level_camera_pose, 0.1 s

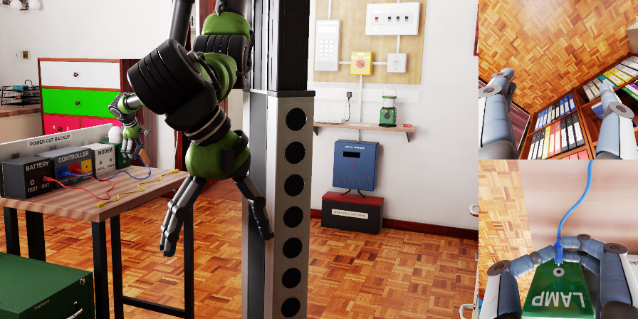R -422 420 2047, 1 100 3, -33 3 -94, 5, tips 0 -11 127, 12 11 130, -12 11 130. L -27 254 697, 0 100 0, 93 0 37, 126, tips 0 75 145, 12 -74 147, -12 -74 147. Base. Camera 1261, 0 20 98, 100 -1 0
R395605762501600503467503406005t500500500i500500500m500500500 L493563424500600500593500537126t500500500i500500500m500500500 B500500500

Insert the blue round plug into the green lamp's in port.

R391605763499600503467503406000t500511494i500490495m500490495
